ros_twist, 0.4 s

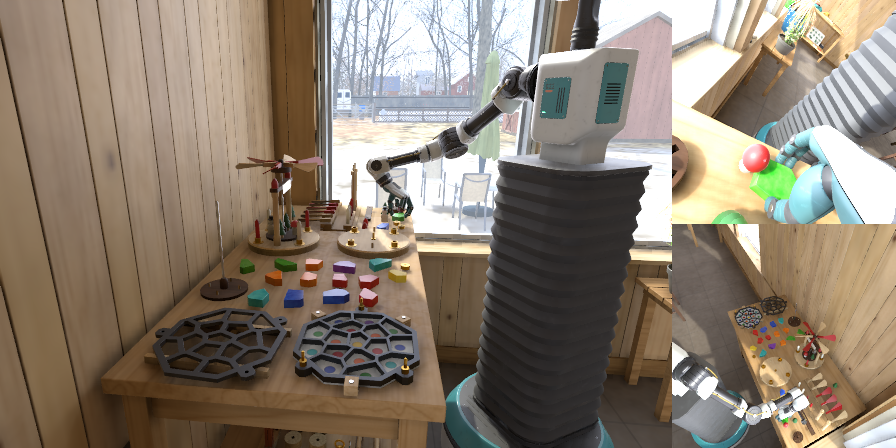R 199 -576 29, 0 0 -100, -76 65 0, 41, tips 15 17 124, 24 72 126, 7 75 125, -10 41 58, -21 40 53. Base. Camera 1103 867 489, -38 -88 -29, -92 39 0

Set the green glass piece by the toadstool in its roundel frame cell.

twist: {linear: {x: 0.003, y: 0.022, z: 0.008}, angular: {x: 0.00, y: 0.00, z: 0.00}}
gripper: {position: 0.026}
thumb: {thumb_x: 0.000, thumb_y: 0.002, thumb_z: -0.002}
index: {index_x: 0.000, index_y: 0.000, index_z: 0.000}
middle: {middle_x: 0.000, middle_y: 0.000, middle_z: 0.000}
ring: {ring_x: -0.001, ring_y: 0.004, ring_z: -0.005}
little: {little_x: -0.001, little_y: 0.002, little_z: -0.004}
cmd_vel: {linear: {x: 0.000, y: 0.000}, angular: {z: 0.000}}
